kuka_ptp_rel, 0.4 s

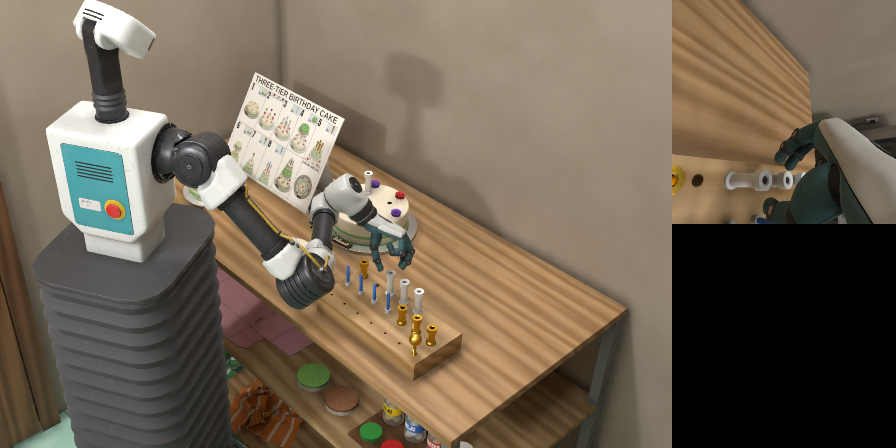R joints -13 44 111 0 -99 63, 296 -524 145, -32 -19 -93, 50 -87 0, 38, tips 15 20 125, 24 74 126, 7 73 126, -10 40 66, -21 39 59. Torso joints 446. Base. Camera -1370 -926 1443, 78 26 -57, 31 -95 0

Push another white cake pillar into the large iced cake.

PTP_REL {A1 0.33, A2 -0.31, A3 -0.19, A4 -0.26, A5 -0.05, A6 -0.33}
GRIP(38.5)
